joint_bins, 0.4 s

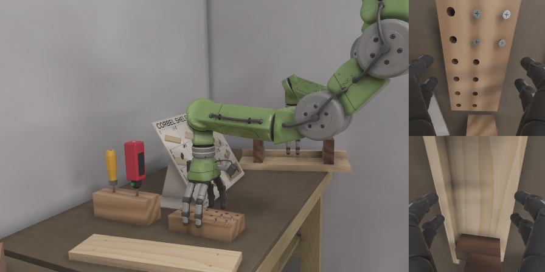R joints 42 16 15 69 138 111 -4, 443 -561 92, 5 -18 -98, -26 95 -19, 105, tips 18 -61 147, 18 60 147, -18 60 147, -18 -59 147. L joints -8 -9 41 61 142 114 60, 481 143 49, 0 0 -100, 1 100 0, 120, tips 18 68 146, 18 -68 146, -18 -68 147, -18 68 147. Torso joints 821. Base. Camera 22 981 420, 47 -87 -17, -88 -47 -4

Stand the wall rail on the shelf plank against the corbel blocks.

128 128 128 128 128 128 128 162 128 135 128 128 117 128 128 116 128 128 140 128 155 132 142 125 116 149 99 244 128 128 128 128 128 128 128 128 128 128 128 128 128 128 128 128
